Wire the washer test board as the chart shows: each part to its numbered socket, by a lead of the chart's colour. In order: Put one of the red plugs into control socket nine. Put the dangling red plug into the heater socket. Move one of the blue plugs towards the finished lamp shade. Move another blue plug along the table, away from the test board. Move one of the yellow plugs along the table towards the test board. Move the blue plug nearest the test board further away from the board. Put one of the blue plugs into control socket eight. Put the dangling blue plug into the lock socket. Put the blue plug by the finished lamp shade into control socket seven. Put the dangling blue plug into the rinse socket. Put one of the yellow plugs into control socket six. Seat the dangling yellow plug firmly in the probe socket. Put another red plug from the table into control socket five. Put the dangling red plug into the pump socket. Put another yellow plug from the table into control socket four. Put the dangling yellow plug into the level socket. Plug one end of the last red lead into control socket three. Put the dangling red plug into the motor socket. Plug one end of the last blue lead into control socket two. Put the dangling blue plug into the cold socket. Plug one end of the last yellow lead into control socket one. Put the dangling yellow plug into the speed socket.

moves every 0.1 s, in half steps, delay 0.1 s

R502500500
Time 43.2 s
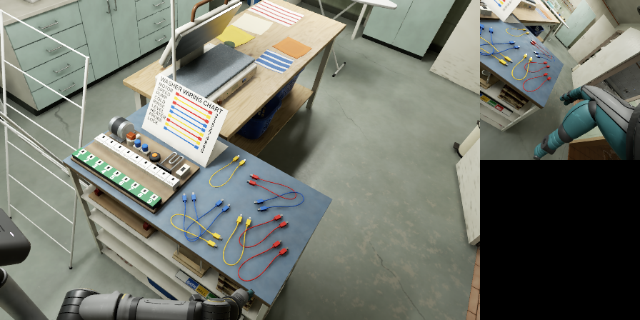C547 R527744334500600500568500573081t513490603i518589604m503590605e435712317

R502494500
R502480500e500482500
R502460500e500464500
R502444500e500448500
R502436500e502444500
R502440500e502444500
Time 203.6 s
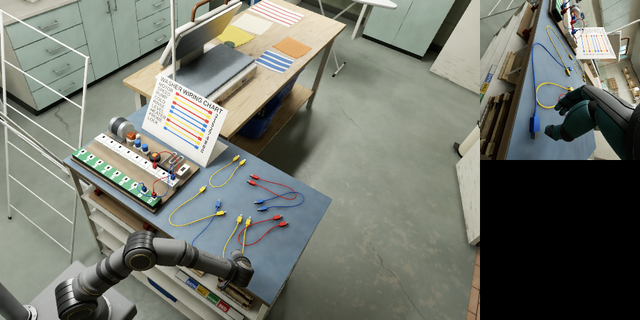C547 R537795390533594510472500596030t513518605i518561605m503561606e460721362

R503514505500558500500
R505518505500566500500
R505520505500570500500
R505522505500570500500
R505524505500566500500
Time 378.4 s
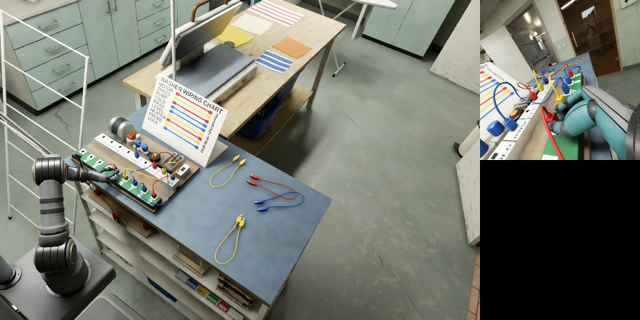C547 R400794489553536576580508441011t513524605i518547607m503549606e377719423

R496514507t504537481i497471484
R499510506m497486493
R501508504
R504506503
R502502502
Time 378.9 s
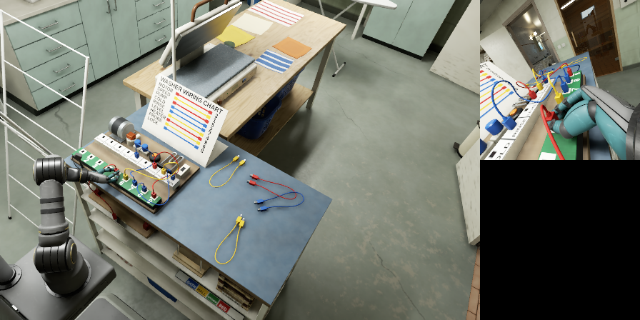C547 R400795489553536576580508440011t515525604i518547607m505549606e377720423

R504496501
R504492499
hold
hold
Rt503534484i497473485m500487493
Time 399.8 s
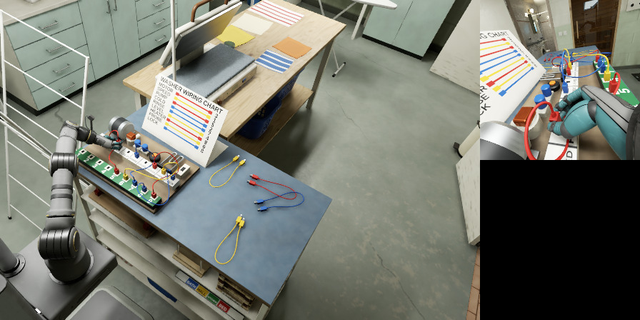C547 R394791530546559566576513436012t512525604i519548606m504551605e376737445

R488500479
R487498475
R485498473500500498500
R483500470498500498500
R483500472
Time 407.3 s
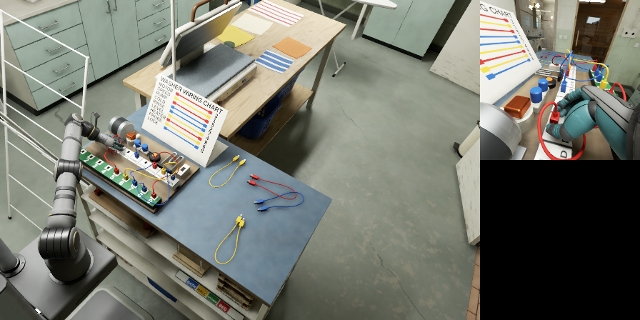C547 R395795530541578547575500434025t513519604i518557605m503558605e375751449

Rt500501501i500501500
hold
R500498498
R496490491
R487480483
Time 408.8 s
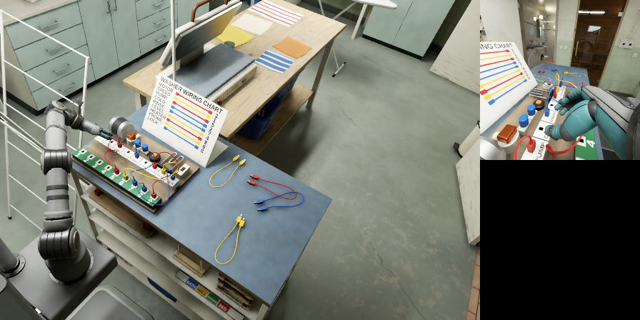C547 R389766518545575548578493438030t513518605i518561605m503561605e374727439

R589470464489456443500
R595478462488452438500
R596482460486450438500
R594486459484448438500
R592490457481448439500
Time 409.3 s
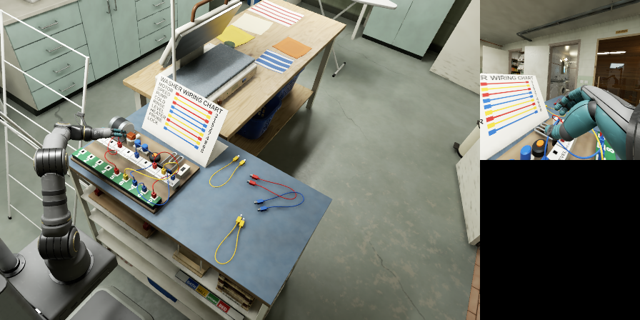C547 R406759511555559559583455467030t513518605i518561605m503561605e380711425

R592492459481450439500
R592494457479450441500
R590496457477448442500
R590496455474448444500
R587498452474448444500
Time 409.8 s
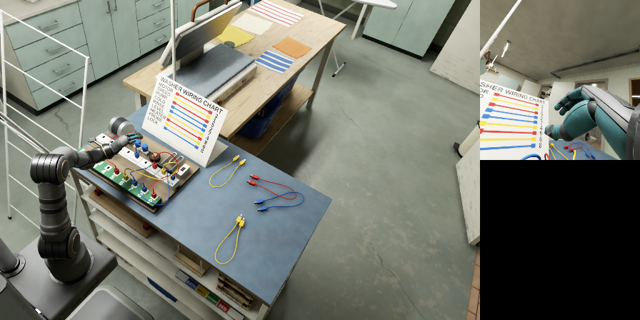C547 R425756503553545572562422503030t513518605i518561605m503561605e385703412

R584502447474448448500
R577504448473450452500
R565504452473458460500
R548504461478468469500
R532502472484478478500
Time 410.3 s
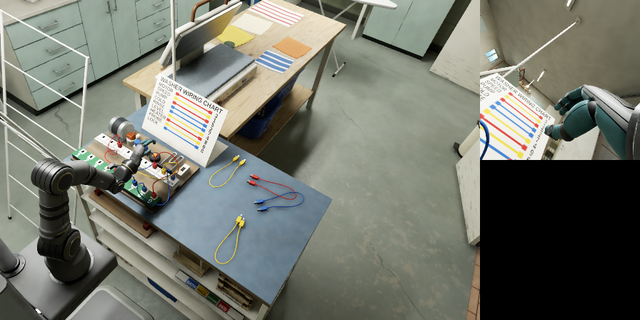C547 R440756494543543580527410534030t513518605i518561605m503561605e392700403

R520502481490486488500
R512500490495492493500
hold
hold
hold
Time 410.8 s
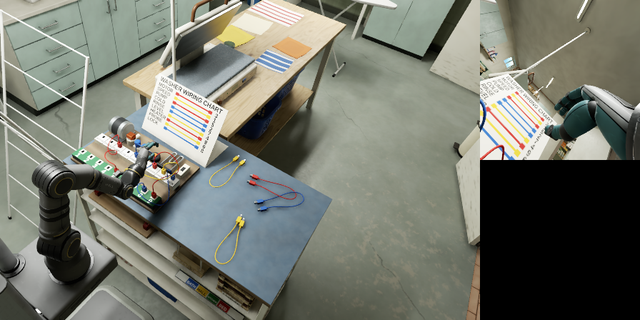C547 R443757490539544581516410541030t513518605i518561605m503561605e393699401

hold
B503497500
B510489500
B520477500
B530466500
B537459500
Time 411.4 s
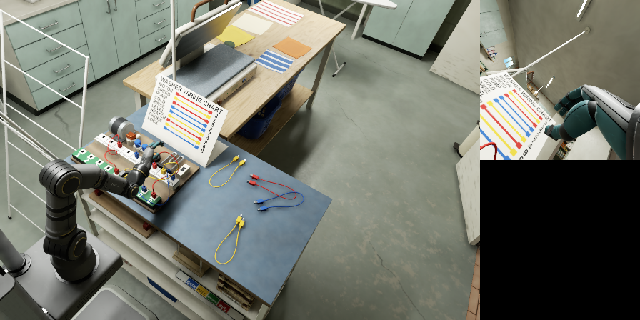C547 R450757492539544581516410541030t513518605i518561605m503561605e399699402

B540456500
B539457500
B535461500
R500500500 B527470500
B516482500
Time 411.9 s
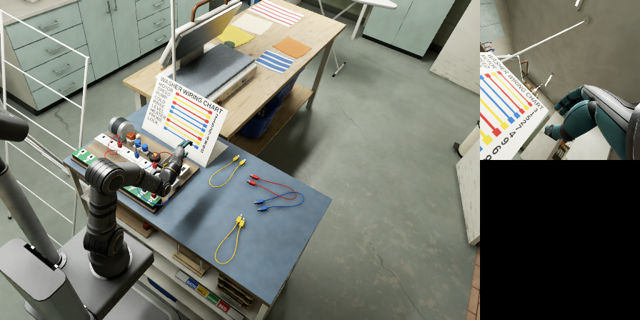C547 R479757497539544581516410541030t513518605i518561605m503561605e426699407

hold
hold
hold
hold
hold
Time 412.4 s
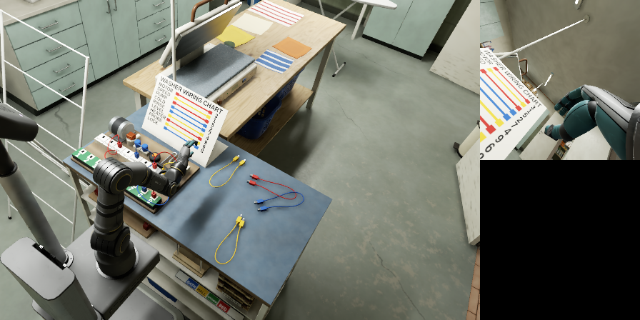C547 R482757497539544581516410541030t513518605i518561605m503561605e432699408

R520510490489492492500
R539522477479482484500
R563536461466472475500
R575546451459466472500
R583550443453460468500
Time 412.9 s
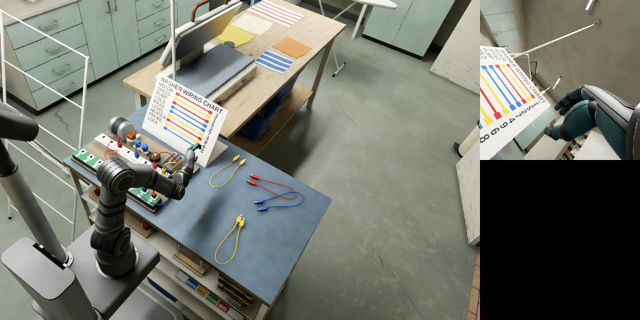C547 R488761494536550579504415552030t513518605i518561605m503561605e434700408

R584554435449458468500
R585554429448454465500
R584554427447454467500
R582554424449450468500
R580554424450450472500
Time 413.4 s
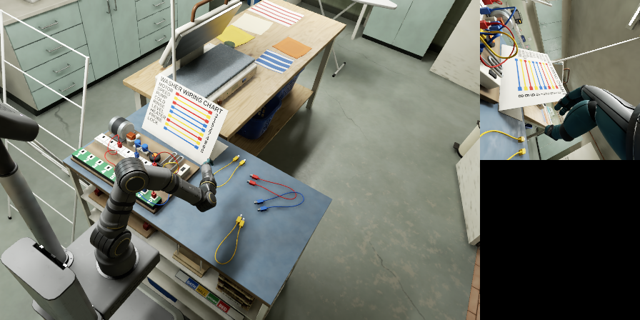C547 R504772480527568568467440573030t513518605i518561605m503561605e444703413

R581554420450446474500
R581554418450446476500
R582554414452444476500
R582554412453444479500
R580554414457444481500
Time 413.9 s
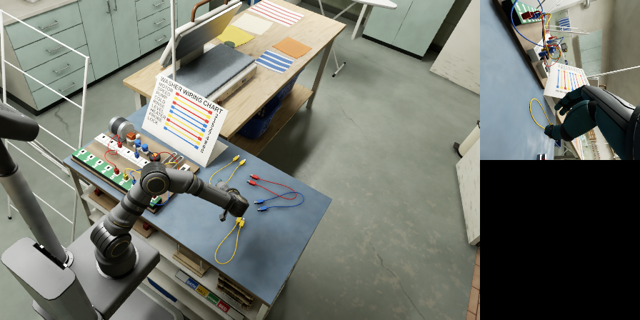C547 R520783463519584551431474568030t513518605i518561605m503561605e459714420

R575550417460448484500
R562544431468456486500
R550534445474466489500
R534524462483476493500
R521514476489484494500
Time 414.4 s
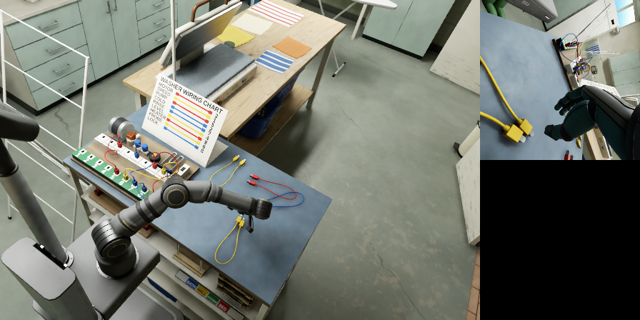C547 R533793448514593534411497546030t513518605i518561605m503561605e475731420

R511506486494492497500
R505502495
R502500498
hold
hold
hold
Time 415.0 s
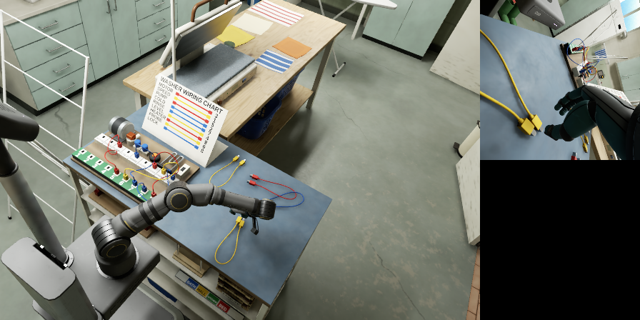C547 R536794445514594531409500541030t513518605i518561605m503561605e478735419

R493514505t500495500i500505500m500505501
R488530508t500494500i500506500m500506501
R484544511m500505500
R484548509
R489544506
R493536503
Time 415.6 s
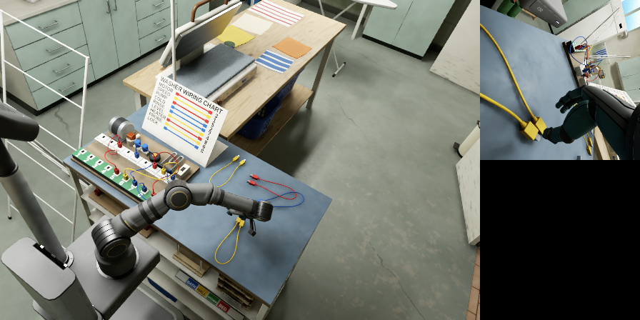C547 R534800447514594531409500541042t513512605i518566605m503567605e477735421

R498528502
R502520500
R507512497
R511506494
R518504491
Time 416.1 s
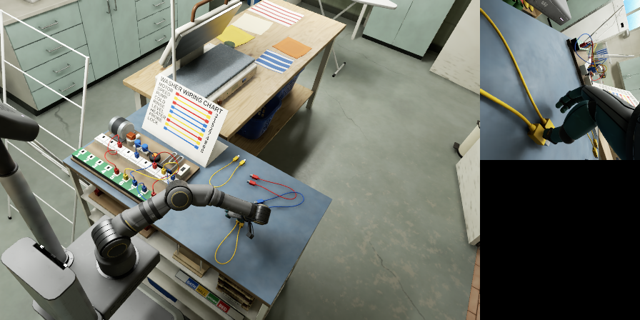C547 R533805447514594531409500541041t512513605i518567605m503567605e477737422

R522504490t501497500
R524504490
R522502490t502497500
R515494495
R509484496
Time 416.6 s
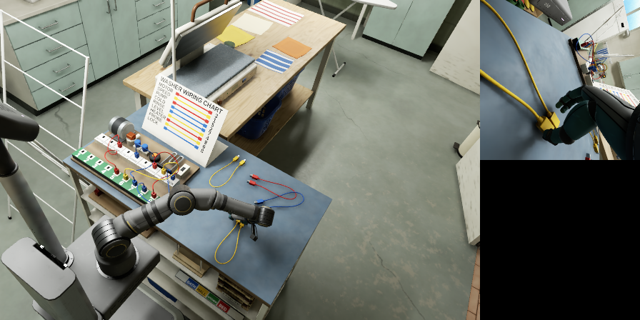C547 R537806445514594531409500541043t512511605i518567605m503567605e480741420

R500474502t500501500
R493466505
R488462508
R486464508
R491474506
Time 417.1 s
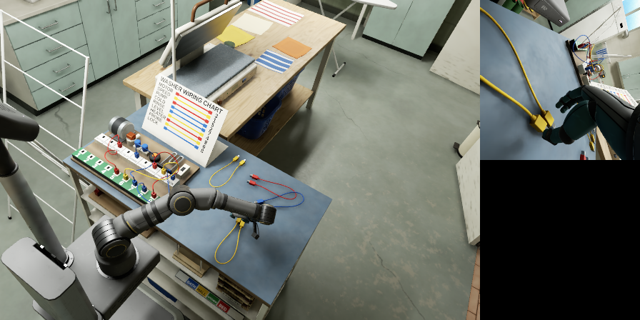C547 R537801445514594531409500541043t513511605i518567605m503567605e480739419

R493486503
hold
hold
R500498500
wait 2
R504508513t500505500i500495500m500495500
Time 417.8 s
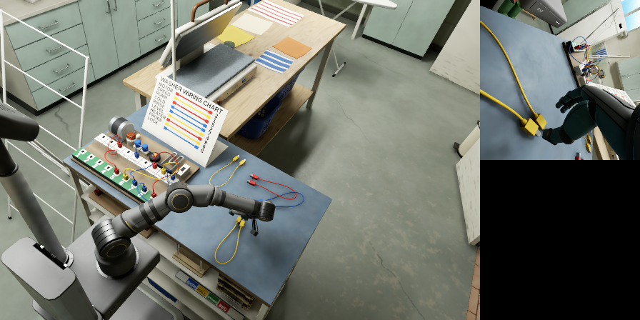C547 R536798446514594531409500541043t513512605i518567605m503567605e478736420

R507516526
R513524539t500505500i500495500m500495500
R515528546t500504500m500499500
R514530542t500512498i500492498m500496499
R510532533t500502500i500498500m500499500
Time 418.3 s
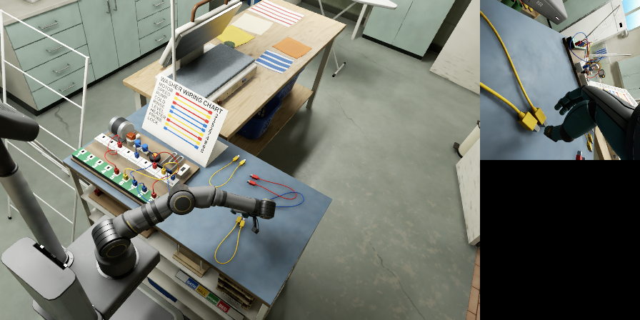C547 R537801451514594531409500541032t513517605i518561606m503562605e480741420

R506530520t500498500i500502500
R502528509
R500522500i500502500
R497516493
R494510489
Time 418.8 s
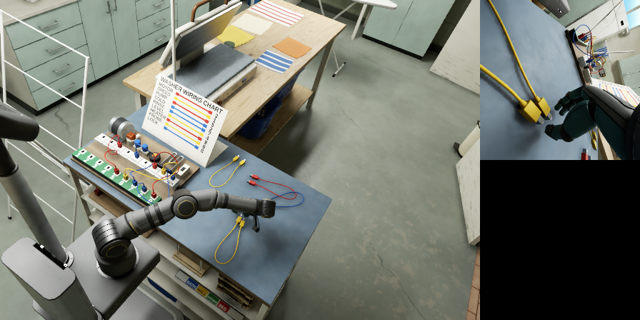C547 R539807455514594531409500541030t513518604i518561605m503560605e482747420

R491504482
R489502475
R488500469
R488500467
R488500469
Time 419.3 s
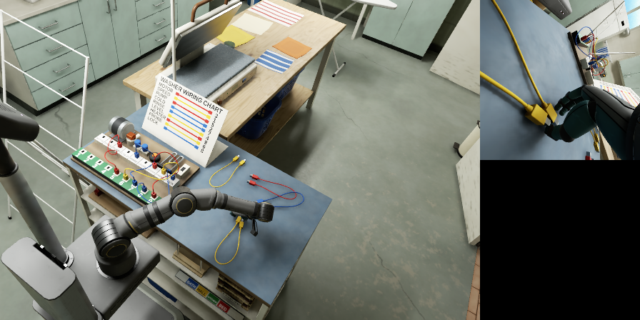C547 R537808451514594531409500541030t513518604i518561605m503560605e481744421

R491498472
R492500476
R495500483
R498500489
R502502500
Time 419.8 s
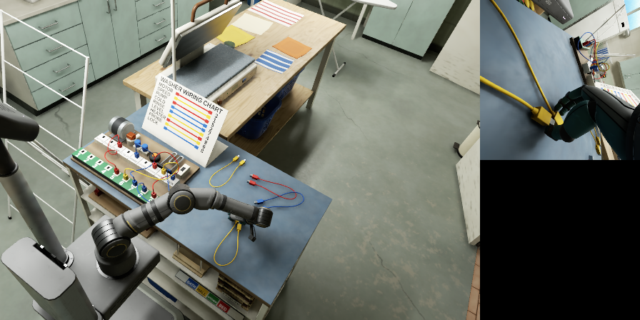C547 R535808446514594531409500541030t513518604i518561605m503560605e479740421

R505502507
R504504511
R504504513
hold
R503504507
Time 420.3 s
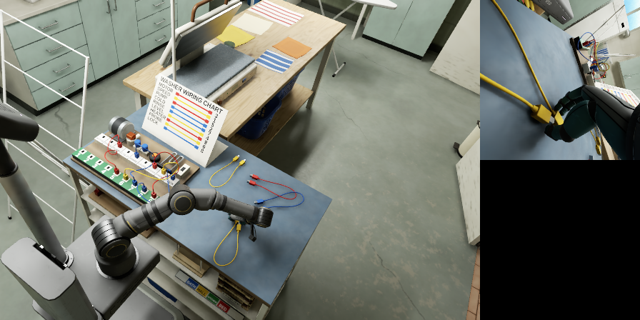C547 R536808446514594531409499541030t513518604i518560605m503560605e480741421

Ri500501501
hold
hold
R503504507i500502501
R502504511
R499504514
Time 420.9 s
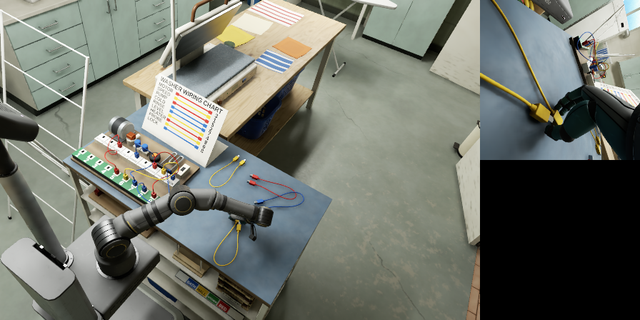C547 R536808447513594531409499541029t513518604i518560606m503560605e480741421

R497504516
R493504513
R491504506i500503500
R490504498i500504500
R491502492i500506500
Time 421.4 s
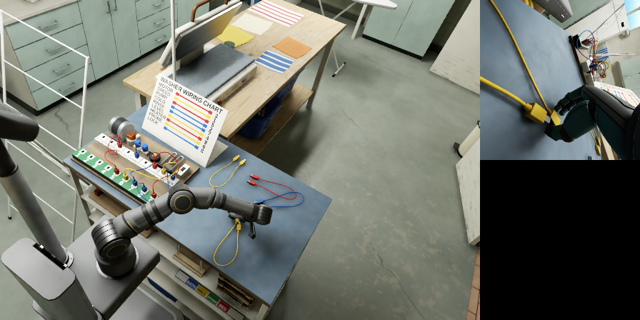C547 R535808449513594531409499541028t513518604i517558605m503560605e479741422

R492502488
R496502489
R501502494
R506504499
R509504504
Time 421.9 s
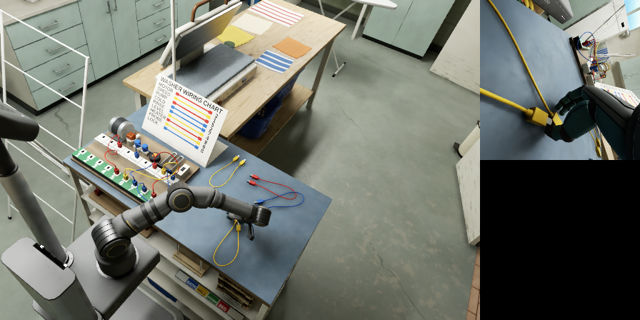C547 R534808447514594531409499541031t513518604i517563605m503560605e478739422

R509504506i501500501
Ri501498501
hold
Ri500496500
R504506503
Ri500495499
Ri500495499
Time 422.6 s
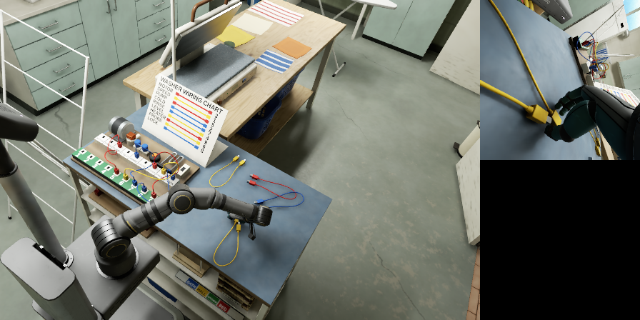C547 R535808448513594532409499541031t513518604i518563606m503560605e479741421

Rt500504500i500492499m500495500
Ri500494500
Rt500504500m500495500
Rt500503500i500494500m500495500
Rt500503500i500493499m500495500
Rt499503500i500492499m500495500
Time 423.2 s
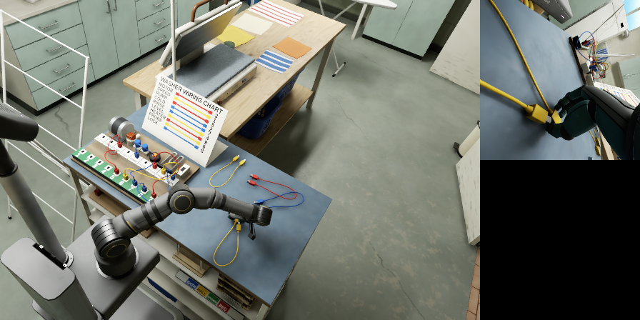C547 R535808448513594532409499541022t513522604i518560606m503554605e479741421

Rt499503500i500493499m500495500
Rt500499500i500494500m500499500
Ri500494500
Ri500494500m500501499
Ri500492499
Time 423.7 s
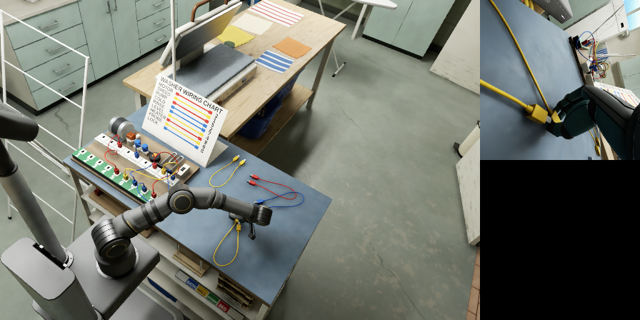C547 R535808448513594532409499541017t513523604i517554606m503551606e479741422

Ri500491499
Ri500491499
Rt500505499i500495498m500499500
Rt501512497i500492496m500497499
Rt502518494i500488494m500495498
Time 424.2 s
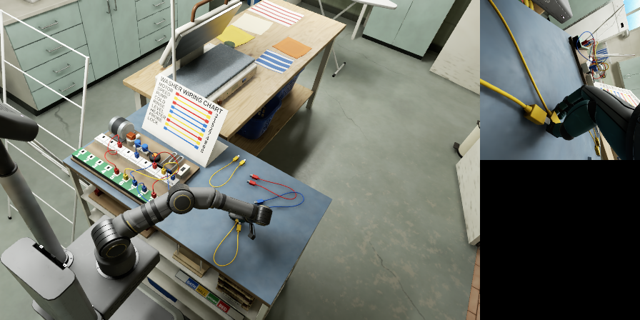C547 R535808448513594532409499541015t513522604i517549607m503551605e479741422

Rt502518495i499487495
Ri499487495m500495498
Rt502516495
hold
hold
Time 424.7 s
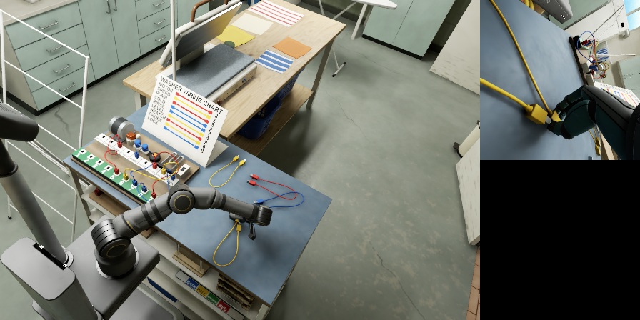C547 R535808448513594532409499541012t513525604i517549606m503550605e479741422

R502488500
R502470498
R499442496506506501500
R496418491511512504500t501511497i500490497m501497499
R489392482525522509500
R485370473536532513500
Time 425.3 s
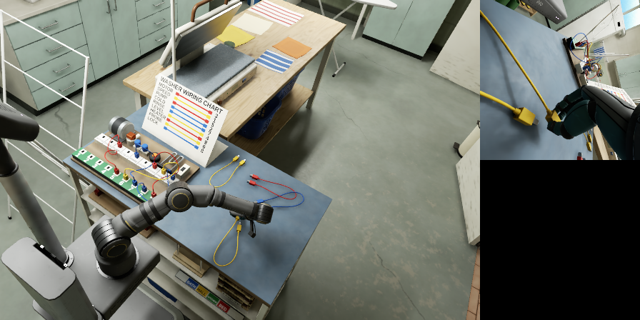C547 R535799447514593534410497544012t513525604i518549606m504550605e478737421

R478354469550540514500i499490496
R473346472558544515500t502513496i499489496m500496498
R470346478563544512500t502515495i499489495
R468348488565540511500t502517494i499488495m500495498
R466350495569538511500
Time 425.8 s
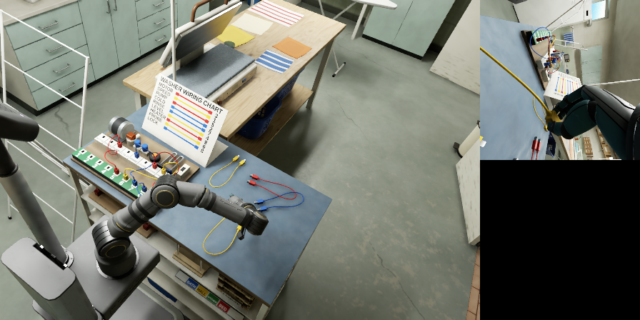C547 R530769443520577561427470562012t512524604i519548606m504550605e470719412

R464354505571534510500
R463358513573530510500t503517495i498488495
R461360521573528510500
R458364528575524513500
R455366534577520513500
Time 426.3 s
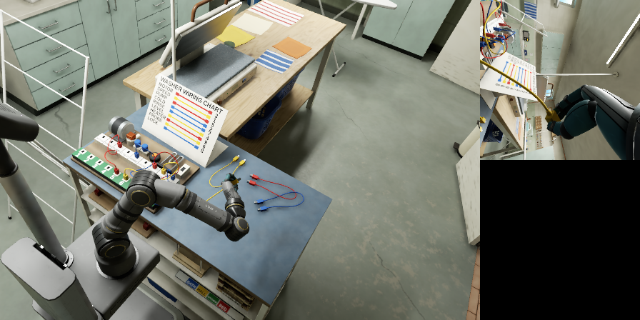C547 R523739445533542585444436553012t513525604i518548605m504550605e455705403

R452368539577516515500
R449370541576514517500
R444372544578512519500
R440376545577508523500
R437384543573504524500
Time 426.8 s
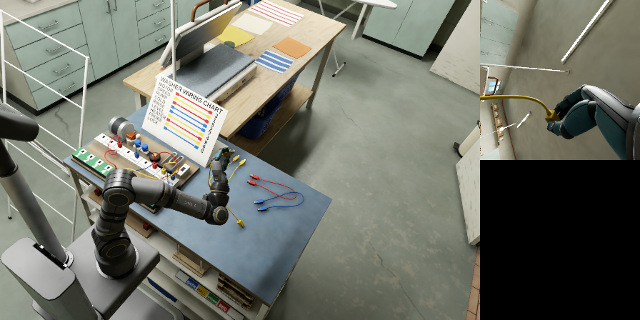C547 R513711453541498591457411517012t513524604i517548605m504550605e440699397

R439392539566502525500
R447412530555500523500
R457430522543498521500t503516495i500489496m500496498
R471454515529498516500t503514496i500490497m500497499
R482470511518498510500t503516495i499489496
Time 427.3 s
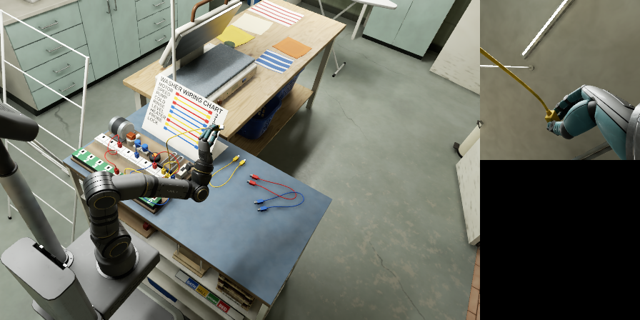C547 R502691460545469584472406480012t513524604i518548606m504550604e429697392

R491484506511500504500t502514496i498490496
Rt502512497i499491497
R500496502
hold
Rt502513496
